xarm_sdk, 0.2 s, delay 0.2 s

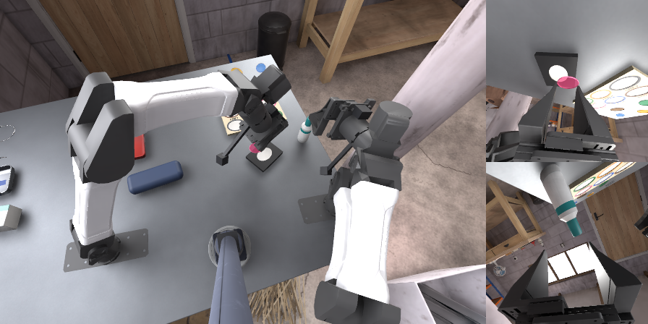R 266 -304 117, 96 8 -26, -1 97 26, 75. L 258 -124 50, 16 -38 -91, 92 40 0, 35. Camera -96 -12 627, 47 -9 -88, -19 -98 0
right.set_servo_cartesian([265.7, -304.4, 117.3, 135.0, 68.8, 137.7])
right.set_gripper_position(850)
left.set_servo_cartesian([258.5, -124.5, 50.3, -179.8, 24.4, 113.8])
left.set_gripper_position(393)

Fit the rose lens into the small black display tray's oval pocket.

left.set_servo_cartesian([246.9, -137.1, 37.0, -180.5, 23.0, 123.5])
left.set_gripper_position(383)
